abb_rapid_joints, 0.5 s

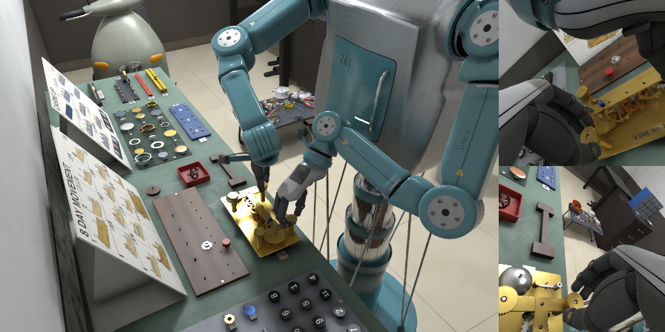R joints 72 3 -106 80 88 -104 -154, 330 -69 83, 0 0 -100, -56 -83 0, 23, tips 15 28 125, 24 66 125, 7 65 125. L joints 26 22 -72 121 -9 -105 84, 330 74 84, 0 0 -100, -96 -27 0, 23, tips 15 -27 124, 24 -66 125, 6 -66 125. Torso joints 433. Base. Camera 692 640 717, -34 -73 -59, -89 45 -4
T_ROB_R: MoveAbsJ [71.9,2.9,-105.6,79.5,87.9,-104.2,-153.8], vmax, fine, tool0;
T_ROB_R: g_MoveTo 22.6;
T_ROB_R: Set_thumb [15.1,28.1,124.6];
T_ROB_R: Set_index [23.5,66.3,125.3];
T_ROB_R: Set_middle [6.5,65.1,125.4];
T_ROB_L: MoveAbsJ [25.7,21.9,-71.5,120.8,-8.5,-104.9,84.4], vmax, fine, tool0;
T_ROB_L: g_MoveTo 23.3;
T_ROB_L: Set_thumb [15.3,-27.5,124.0];
T_ROB_L: Set_index [24.1,-65.7,125.2];
T_ROB_L: Set_middle [6.0,-65.9,125.3];
Set_torso [432.7];
Set_base [0.0,0.0,0.0];

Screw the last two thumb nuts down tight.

T_ROB_R: MoveAbsJ [70.3,4.6,-102.1,76.9,91.2,-103.3,-146.0], vmax, fine, tool0;
T_ROB_R: g_MoveTo 4.3;
T_ROB_R: Set_thumb [16.0,37.9,122.0];
T_ROB_R: Set_index [23.7,62.3,124.5];
T_ROB_R: Set_middle [6.6,60.7,123.9];
T_ROB_L: MoveAbsJ [27.7,27.5,-73.1,123.7,-4.3,-95.5,76.8], vmax, fine, tool0;
T_ROB_L: g_MoveTo 3.9;
T_ROB_L: Set_thumb [16.4,-36.3,122.3];
T_ROB_L: Set_index [22.9,-60.8,124.3];
T_ROB_L: Set_middle [6.2,-60.4,123.6];
